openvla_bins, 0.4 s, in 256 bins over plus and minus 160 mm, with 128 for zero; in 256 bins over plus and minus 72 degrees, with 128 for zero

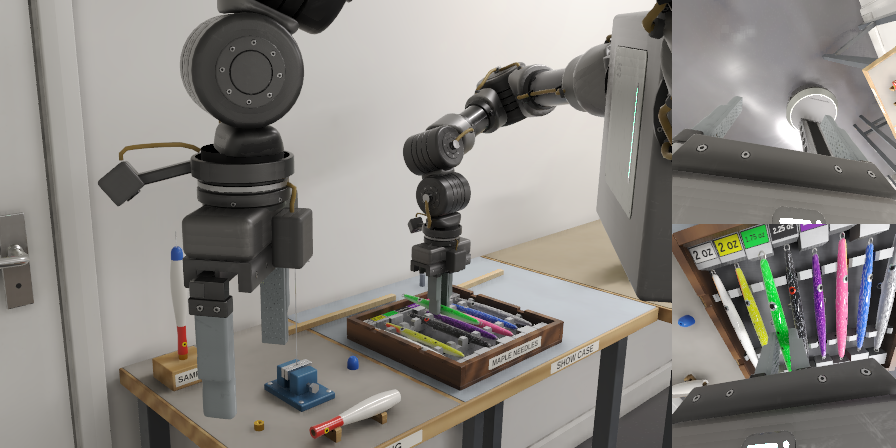R 189 149 1345, 0 97 26, 76 -17 63, 15. L -63 99 539, 0 97 26, 22 -25 94, 110. Camera 571, 0 -97 -26

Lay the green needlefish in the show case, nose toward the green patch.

125 141 128 128 128 128 0 128 128 128 128 128 128 255
